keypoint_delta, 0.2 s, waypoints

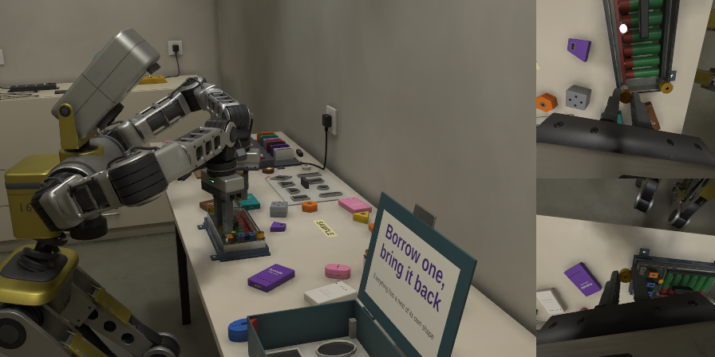R -112 530 1333, 0 100 0, -56 0 83, 20. L -90 552 1595, 0 100 0, -100 0 7, 20. Base. Camera 1430, -1 30 95, 100 3 0

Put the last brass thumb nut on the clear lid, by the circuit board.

R500510534494500523508500481 L500500500519500499480499502 B500500500
